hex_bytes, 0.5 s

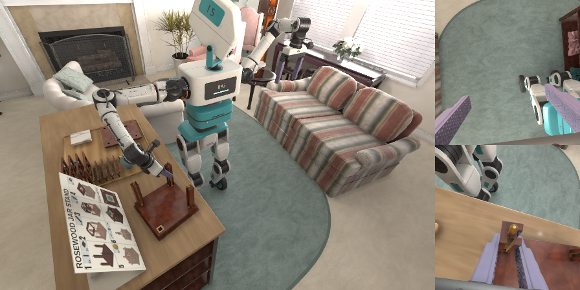R -199 789 646, 36 87 35, 69 0 -72, 25. L 403 449 1062, 0 100 0, -83 0 -56, 128. Base. Camera 1716, 4 67 74, 100 -6 0

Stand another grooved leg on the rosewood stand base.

8057FF7F2800800800AF2800800800800800800000800800800
